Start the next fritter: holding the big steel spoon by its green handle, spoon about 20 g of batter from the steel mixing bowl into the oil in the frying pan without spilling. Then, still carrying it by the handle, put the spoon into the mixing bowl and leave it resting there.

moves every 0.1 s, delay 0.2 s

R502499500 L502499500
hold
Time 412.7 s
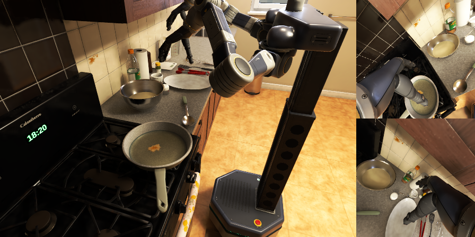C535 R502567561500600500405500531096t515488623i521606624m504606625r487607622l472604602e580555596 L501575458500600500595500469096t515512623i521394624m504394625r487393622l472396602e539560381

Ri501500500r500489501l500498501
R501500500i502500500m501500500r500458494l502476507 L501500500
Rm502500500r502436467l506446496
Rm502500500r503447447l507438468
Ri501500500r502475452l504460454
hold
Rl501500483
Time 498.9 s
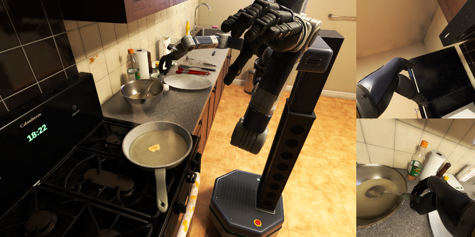C535 R479627550472595484431492572016t515531624i523562624m506562625r490543556l478542551e571591590 L523528327430547446518584551096t515512623i521394624m504394625r487393622l472396602e556603370

R500509499499500502500
R501506500499500502500
R501504501
R502502501
hold
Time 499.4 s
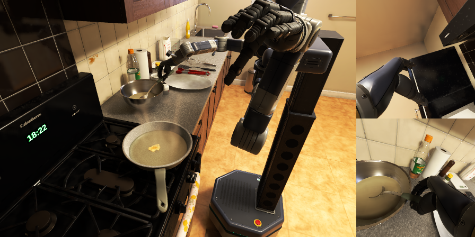C535 R477635548471594484431491572016t515531624i523562624m506562624r490543556l478542551e571596589 L524528327430547446518584551096t515512623i521394624m504394625r487393622l472396602e556603370

hold
hold
hold
hold
Rt499511497i499497499m500494497
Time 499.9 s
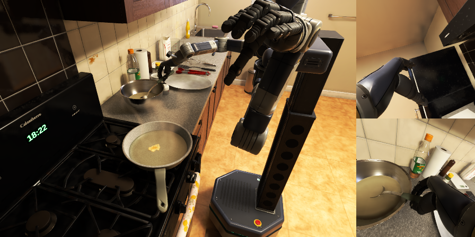C535 R477636548471594484431491572016t515531624i523562624m506562624r490543556l478542551e571596589 L524529327430547446518584551096t515512623i521394624m504394625r487393622l472396602e556603370

R502500501t499505499i500498500m500497499
Rt500499500i500501500m500501500
Rt500498500i500502500m500502500
Rt500497500i500503500m500503500
Rt500496500i500504500m500504500
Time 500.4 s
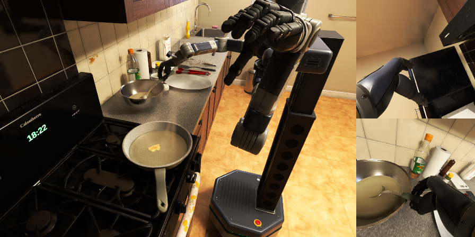C535 R477636549471594484431491572017t515531624i523563625m506562625r490543556l478542551e571596589 L524529327430547446518584551096t515512623i521394624m504394625r487393622l472396602e556603370

R501499501t500490500i500510500m500510500r500499502l500499501
Rt500486500i500514500m500515500r500498506l501498505
R501498500r500498504l500498504
R501496499m501507500r500497504l501498504
R499491497r500498504l500499505
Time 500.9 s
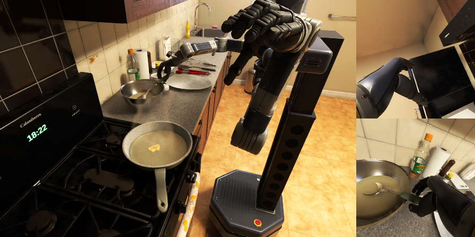C535 R477636549471594484431492572037t515521624i523573625m506573625r490542558l478541552e571596589 L524528327430547446518584551096t515512623i521394624m504394625r487393622l472396602e556603370

R498486496
R499480494i500501500e493486495
R503475494i500501500r500500502
R510473496498500502500i500501500
R518473499495500505500i500500501
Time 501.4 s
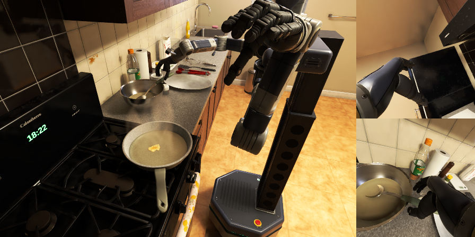C535 R476630547471594484431492572051t515514624i523580625m506580625r490539564l478539559e569593588 L523529327430547446518584551096t515512623i521394624m504394625r487393622l472396602e556603370

R525474502492499509500r500501501
R529475504490499511500e530508523
R530476505489499512500e533510522
R529477504488498512500e534513520
R527480503488498512500e533517516
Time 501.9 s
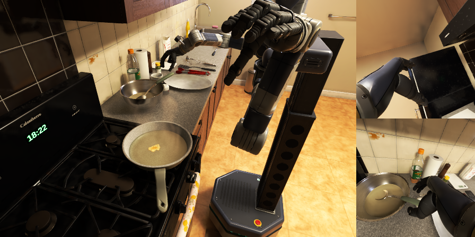C535 R486615546460588473432491573051t515514624i523580626m507580625r490540566l478539559e578592595 L524528327430547446517584551096t515512623i521394624m504394625r487393622l472396602e556603370

R523482502489498512500
R516488502492499509500
R511493502494499506500
R506497501496499503500
hold
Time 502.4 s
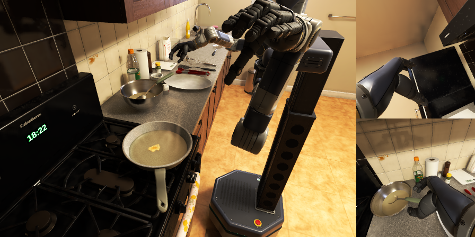C535 R498604547444570456432491573051t515514624i523580626m507580625r490540566l478539559e594601604 L524528328430547446518584551096t515512623i521394624m504394625r487393622l472396602e556603370

hold
hold
hold
R502499501
hold
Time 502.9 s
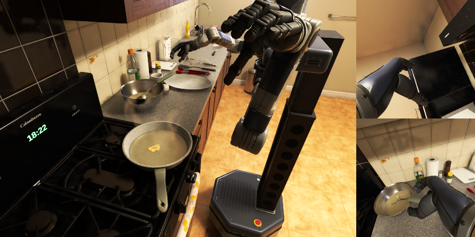C535 R499604547443567453431492572051t515514624i523580626m507580625r490540566l478539559e596603604 L523528328430547446518584551096t515512623i521394624m504394625r487393622l472396602e556603370

hold
hold
hold
hold
hold
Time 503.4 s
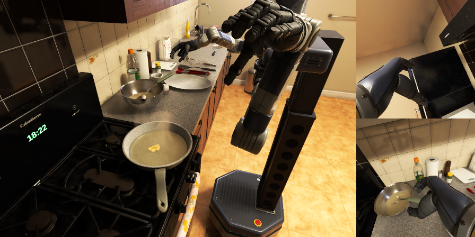C535 R499603547443567453431492572051t515514624i523580626m507580625r490540566l478539559e597603604 L524528328430547446518584551096t515512623i521394624m504394625r487393622l472396602e556603370

hold
hold
hold
hold
hold
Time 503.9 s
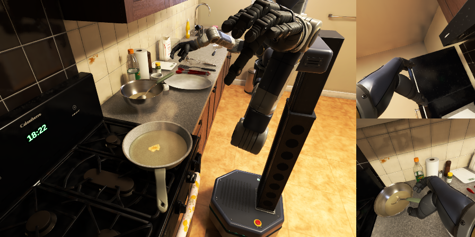C535 R499603547443567453431492572051t515514624i523580626m507580625r490540566l478539559e597603604 L524528328430547446518584551096t515512623i521394624m504394625r487393622l472396602e556603370

done
